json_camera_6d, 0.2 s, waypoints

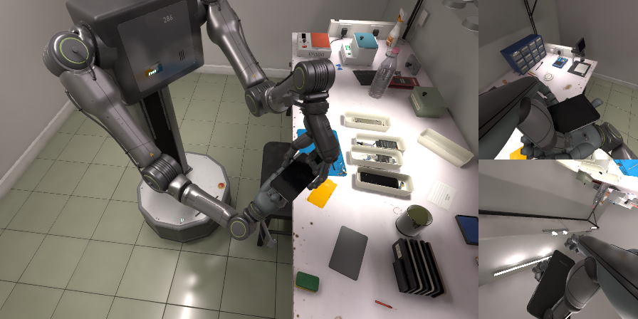R 158 46 697, 25 -55 -80, 72 -45 53, 114, tips 18 -40 128, 25 151 128, 5 152 129, -15 152 124, -36 146 103. L 159 39 697, -37 71 60, -68 -64 34, 45, tips 19 -12 148, 18 -97 149, 8 -53 74, -12 -51 66, -26 -50 61. Camera 1658, -1 -64 -77
{"right": {"position": [0.158, 0.046, 0.697], "rotation": [0.653, 0.704, -0.278, 0.715, -0.454, 0.531], "gripper": 0.114, "thumb": [0.018, -0.040, 0.128], "index": [0.025, 0.151, 0.128], "middle": [0.005, 0.152, 0.129], "ring": [-0.015, 0.152, 0.124], "little": [-0.036, 0.146, 0.103]}, "left": {"position": [0.159, 0.039, 0.697], "rotation": [-0.628, 0.285, -0.724, -0.685, -0.645, 0.340], "gripper": 0.045, "thumb": [0.019, -0.012, 0.148], "index": [0.018, -0.097, 0.149], "middle": [0.008, -0.053, 0.074], "ring": [-0.012, -0.051, 0.066], "little": [-0.026, -0.050, 0.061]}}

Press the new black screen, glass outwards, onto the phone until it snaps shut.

{"right": {"position": [0.158, 0.045, 0.697], "rotation": [0.653, 0.704, -0.278, 0.715, -0.454, 0.532], "gripper": 0.114, "thumb": [0.018, -0.034, 0.135], "index": [0.025, 0.146, 0.133], "middle": [0.005, 0.144, 0.136], "ring": [-0.015, 0.146, 0.131], "little": [-0.034, 0.139, 0.110]}, "left": {"position": [0.159, 0.039, 0.697], "rotation": [-0.628, 0.285, -0.724, -0.684, -0.645, 0.340], "gripper": 0.030, "thumb": [0.020, -0.032, 0.146], "index": [0.020, -0.076, 0.146], "middle": [0.008, -0.053, 0.075], "ring": [-0.012, -0.051, 0.066], "little": [-0.026, -0.050, 0.061]}}
